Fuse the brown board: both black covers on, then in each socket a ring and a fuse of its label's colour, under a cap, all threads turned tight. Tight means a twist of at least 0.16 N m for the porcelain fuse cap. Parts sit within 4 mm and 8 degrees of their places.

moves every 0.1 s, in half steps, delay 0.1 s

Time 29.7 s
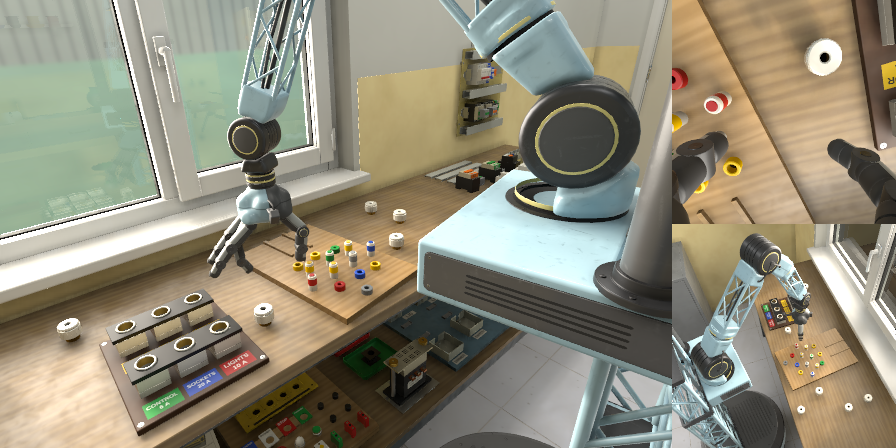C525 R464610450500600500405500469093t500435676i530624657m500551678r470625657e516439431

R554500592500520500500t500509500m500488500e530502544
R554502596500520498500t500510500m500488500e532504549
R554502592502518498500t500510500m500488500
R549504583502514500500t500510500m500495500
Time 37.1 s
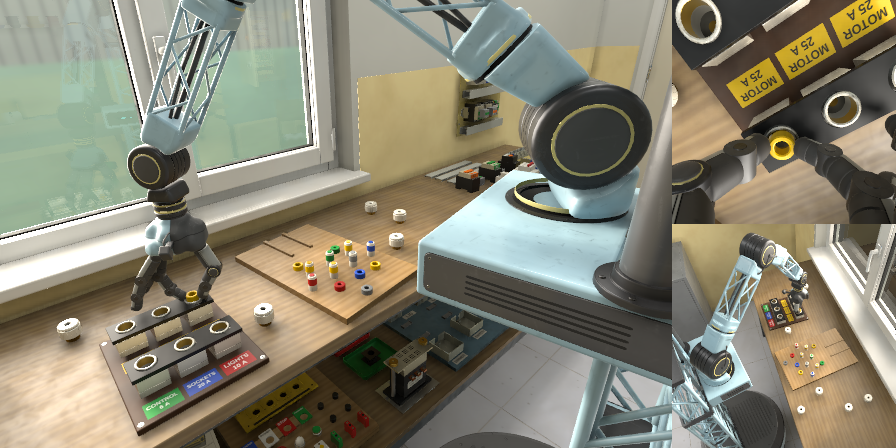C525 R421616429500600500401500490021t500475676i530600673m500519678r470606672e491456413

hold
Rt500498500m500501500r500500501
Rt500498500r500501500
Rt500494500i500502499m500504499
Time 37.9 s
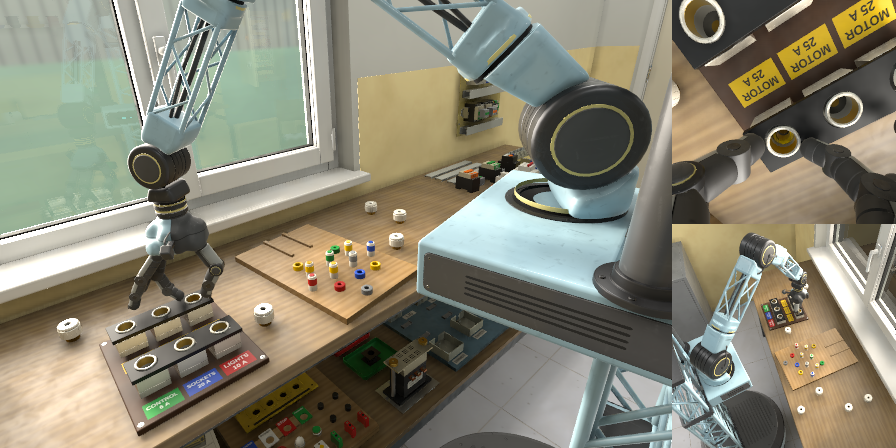C525 R422615429500600500401500489036t500468676i530610668m500527678r470612667e492455413

R554466546t500503500i500509493r500509492
R571476560i500506495r500509493
R578486565t500502500r500509492
R580494565i500502499r500505496
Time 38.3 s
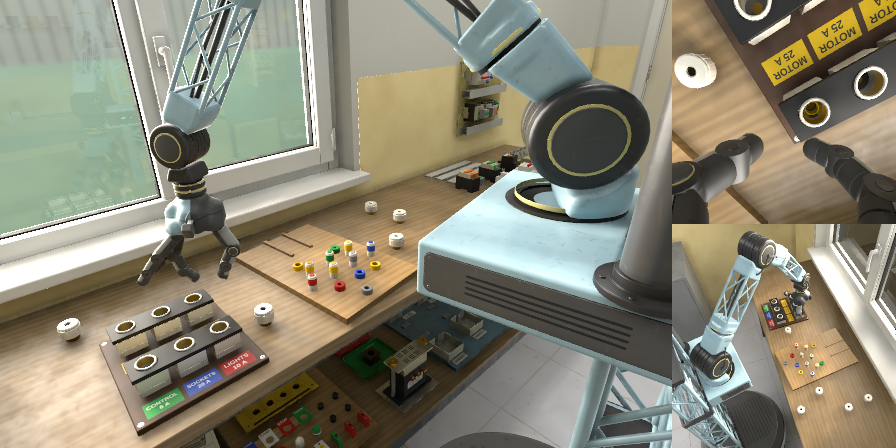C525 R432608438499600500401499489037t500469676i530623658m500529678r470619662e500448418

R580498567r500502498
R582500567
R582500567
R582502565r500501499
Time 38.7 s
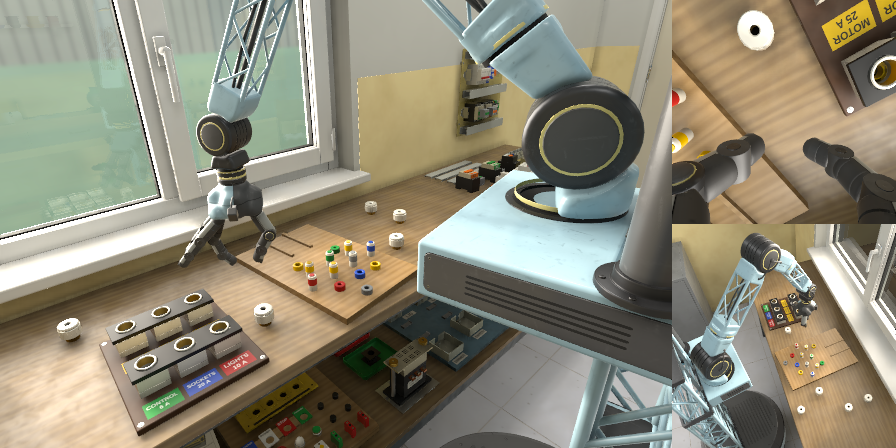C525 R449608452499600500401499488036t500469676i530625657m500529678r470624658e509443427

R580504565
R576506563
R571510558
R553518541
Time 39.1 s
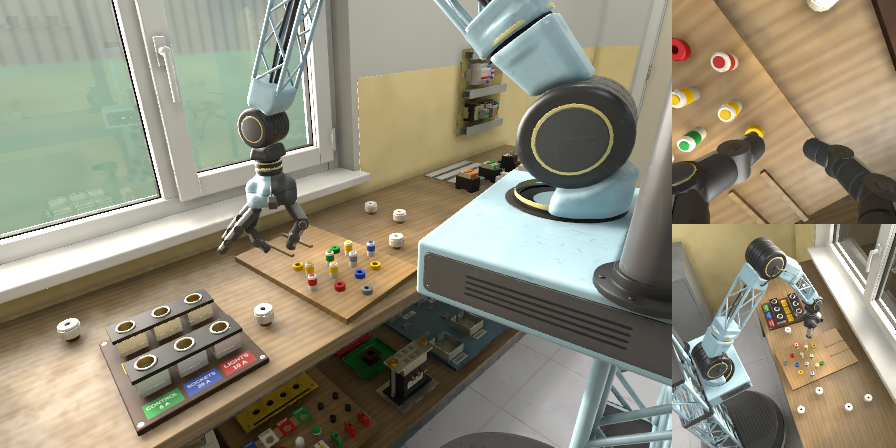C525 R467609466499600500401499488036t500470676i530625657m500529678r470625657e518440437

R531520524
R513512510
hold
hold
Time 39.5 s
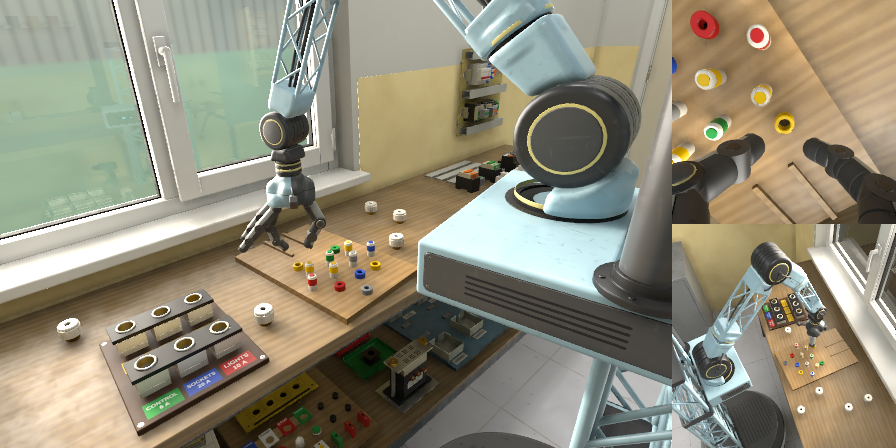C525 R475612472500600500401500488036t500470676i530625657m500529678r470625657e521441442

hold
R498514500
R498530498
R496548497
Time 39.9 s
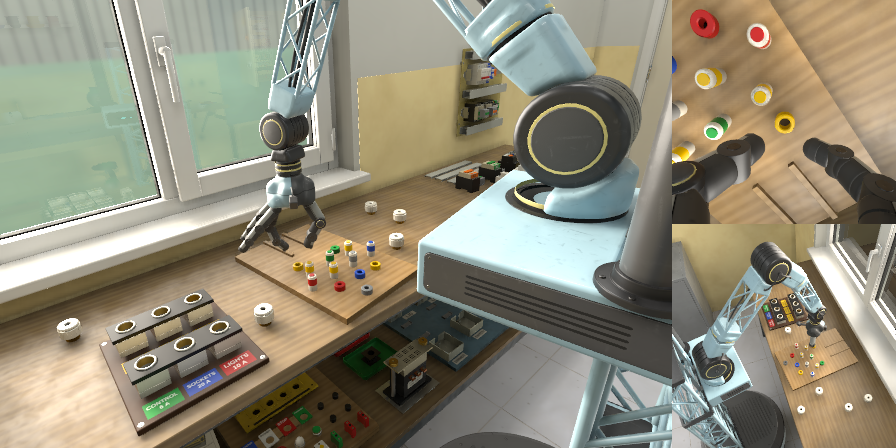C525 R474613472500600500401500489036t500470676i530625657m500529678r470625657e520442442

R498558498
R500550498
R500536500
R500518500
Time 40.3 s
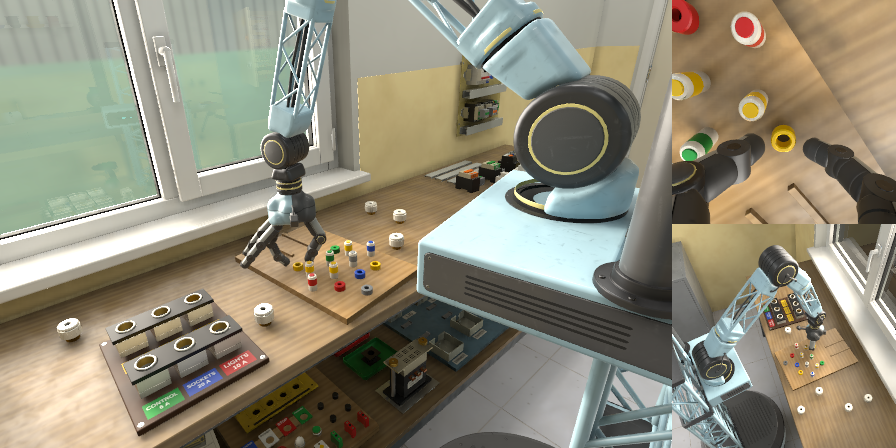C525 R474624471500600500401500489036t500470676i530625657m500529678r470625657e514449446

hold
hold
R500502498500498500500t500503499i500497503m500495499r500496504
R500502498500496500500t500504499i500493506m500494499r500493506
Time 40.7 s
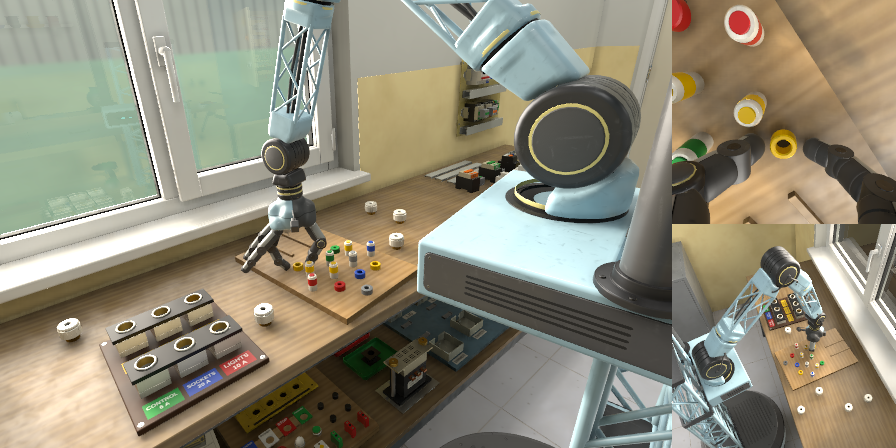C525 R474626472500600500401500489036t500470675i530625657m500528678r470625657e513451447

Rt500504499i500493506m500494499r500493506
Rt500504499i500492506m500495499r500492506
Rt500504500i500492506r500492506
Ri500492506m500497500r500492506
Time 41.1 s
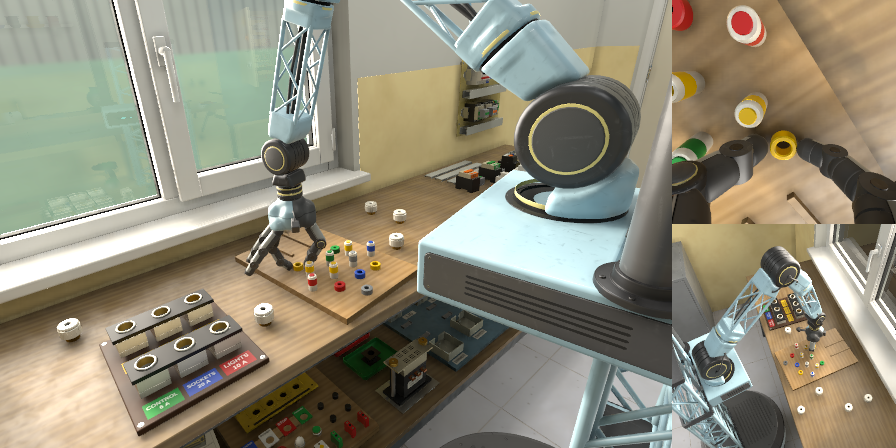C525 R474626471500600500401500487026t500473674i530616664m500522676r470616664e512451447

Rt500503500i500492505r500492505
Rt500503500i500494504m500497500r500493505
Rt500504499m500497499r500494504
Rt500504500i500495502m500496499r500494503
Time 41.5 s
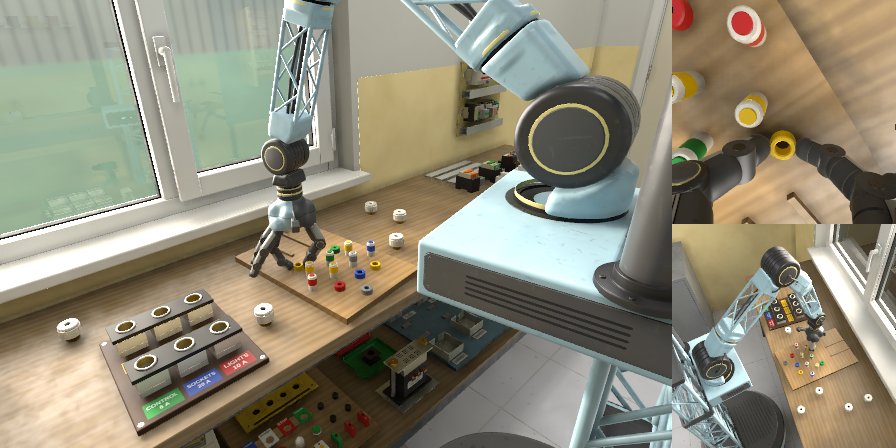C525 R474626471500600500401500487022t500475675i530607670m500520677r470608670e512451447

R498498500i500497502r500498501
R498484500i500497502r500499500
R498466498t500504499i500496502m500496499r500497501
R497438496i500498501m500495499r500497501
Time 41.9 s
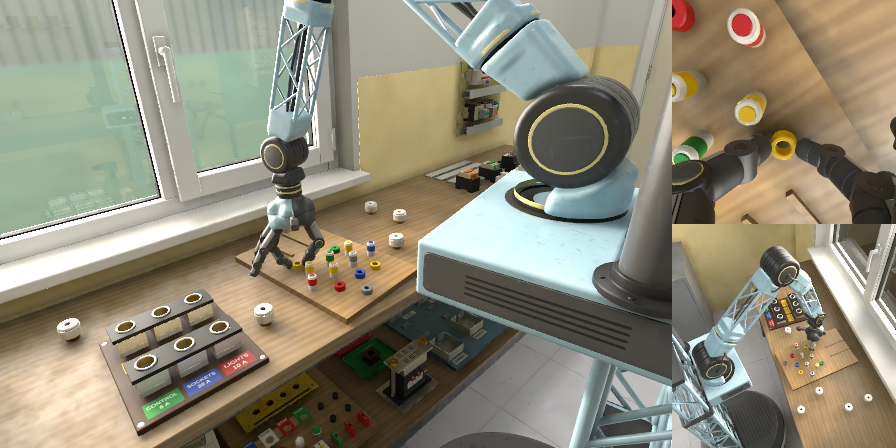C525 R474624471500600500401500487021t500476675i530604672m500520677r470604672e513450446

R487422490r500497501
R462432469i500499500
R436456447t500504499
R420478435e465498445
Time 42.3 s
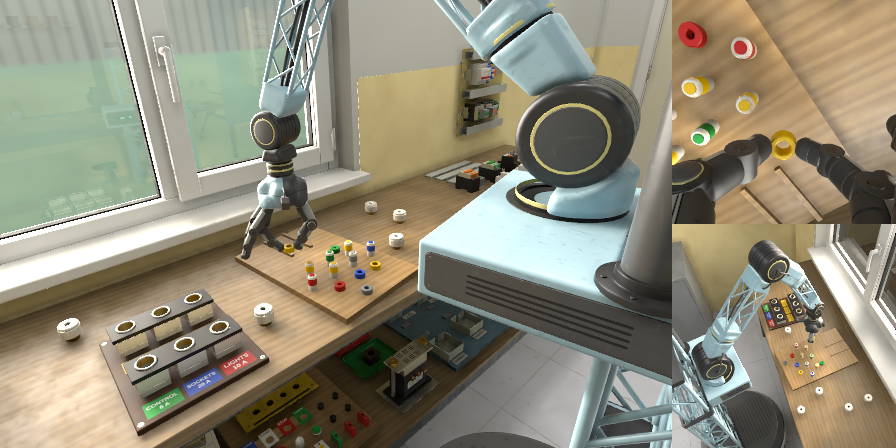C525 R468610466500600500401500487021t500476675i530601674m500520677r470600674e519441439

R416488434498502500500e459508448
R418496433e456514454
R418500433500502500500e457516458
R416500432
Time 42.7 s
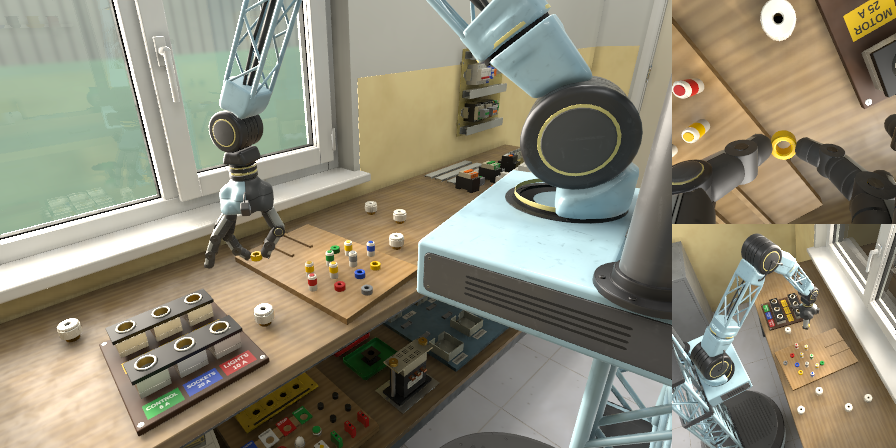C525 R451607452500600500401500488021t500477675i530600674m500520677r470600674e511442428

R418500433
R418500433
R418500433
R416500432500502502500
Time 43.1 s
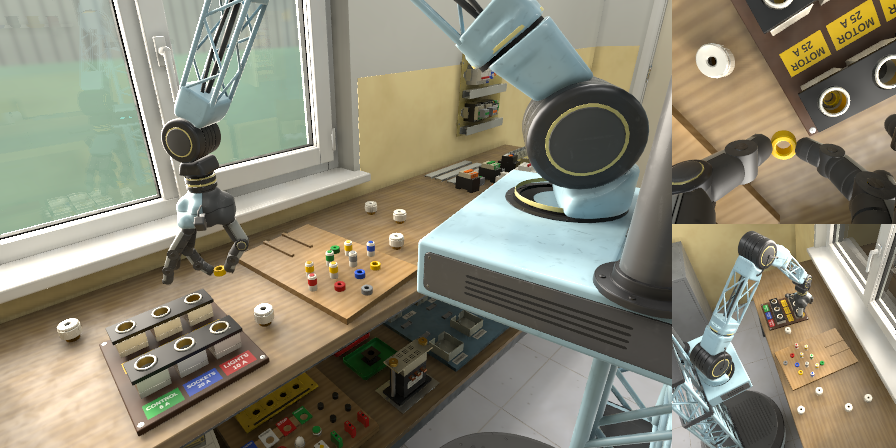C525 R433608438501600500401501488020t500477675i530600674m500520677r470600674e502446419

R418500433
R422500435
R427500442
R445500456
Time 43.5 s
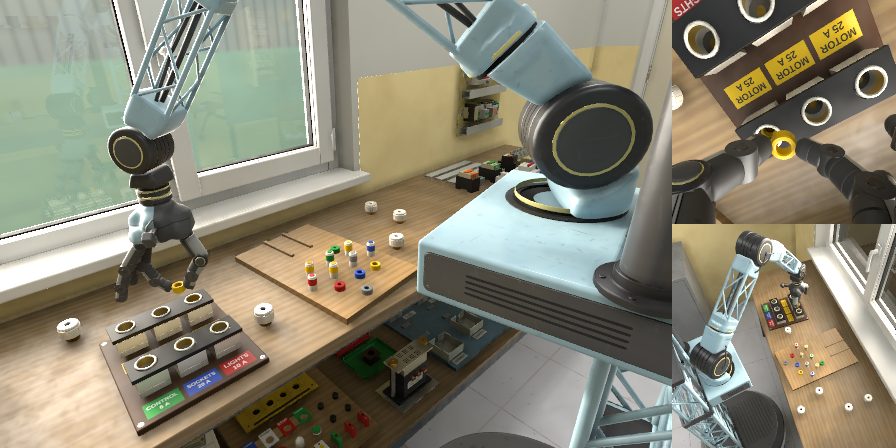C525 R415608424500600500401500490020t500477675i530600674m500520677r470600674e493453411

R464500471
R482500485
hold
R502500500
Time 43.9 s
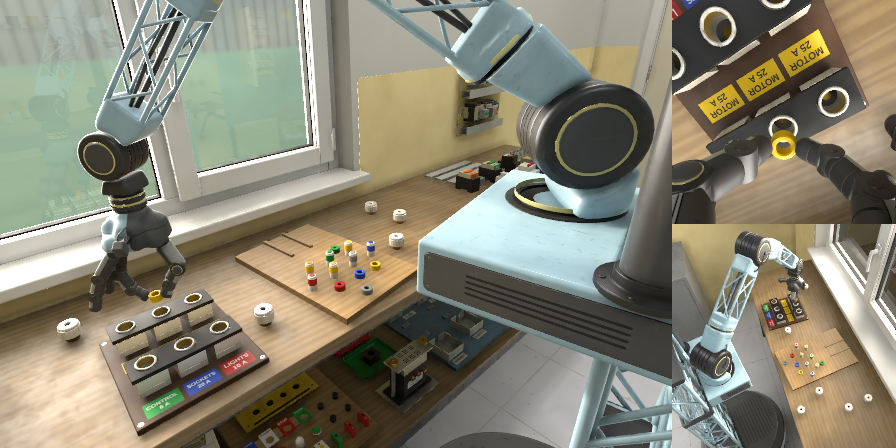C525 R408608418500600500401500489020t500477675i530600674m500520677r470600674e489456406

hold
hold
hold
R500510502
R500520502
